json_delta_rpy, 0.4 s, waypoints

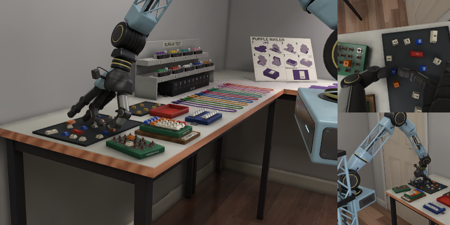R 708 -104 24, 14 35 -93, 90 -43 -3, 17, tips 0 -21 158, 30 125 157, 0 19 160, -30 125 157. Camera 286 900 340, 21 -95 -24, -97 -23 4

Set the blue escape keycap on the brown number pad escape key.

{"arm": {"position": {"x": 2.6, "y": -0.5, "z": -15.3}, "rotation": {"roll": -1.3, "pitch": -1.7, "yaw": 0.5}, "thumb": {"thumb_x": 0.0, "thumb_y": -0.2, "thumb_z": 0.4}, "index": {"index_x": 0.0, "index_y": -0.3, "index_z": 0.0}, "middle": {"middle_x": 0.0, "middle_y": -0.1, "middle_z": 0.0}, "ring": {"ring_x": 0.0, "ring_y": -0.1, "ring_z": 0.1}}}
